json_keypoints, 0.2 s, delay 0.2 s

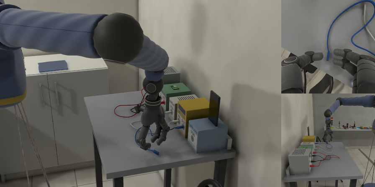R 614 -380 34, 0 0 -100, 88 48 0, 26, tips 0 -25 159, 15 23 160, -15 24 160. Camera 182 -1455 778, 31 86 -41, 94 -34 0
{"arm": {"points": [614.0, -380.2, 153.6, 593.9, -391.3, 33.6, 634.0, -369.2, 33.6], "thumb": [0.0, -24.8, 158.7], "index": [15.2, 23.4, 160.3], "middle": [-15.2, 23.6, 160.4]}}

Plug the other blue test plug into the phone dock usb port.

{"arm": {"points": [649.9, -365.4, 139.2, 610.0, -388.8, 27.2, 639.1, -374.4, 18.8], "thumb": [0.0, -19.8, 158.7], "index": [15.2, 16.2, 160.3], "middle": [-15.2, 15.9, 160.5]}}
